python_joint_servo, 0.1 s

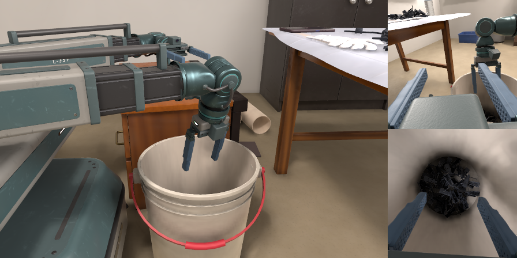R joints -23 58 58 15 -92 83, 492 88 300, -13 22 -97, 86 51 0, 80. L joints 48 39 45 86 -108 -92, 492 326 513, 50 -86 -7, -86 -50 -1, 80. Torso joints 41. Camera 421 -560 676, 7 91 -41, 100 -8 1
right.servo_j([-0.408, 0.058, 0.058, 0.261, -1.604, 1.452])
right.gripper.move(0.080)
left.servo_j([0.842, 0.039, 0.045, 1.498, -1.884, -1.603])
left.gripper.move(0.080)
torso.move(0.041)

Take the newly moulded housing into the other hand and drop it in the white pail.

right.servo_j([-0.349, 0.062, 0.062, 0.359, -1.650, 1.405])
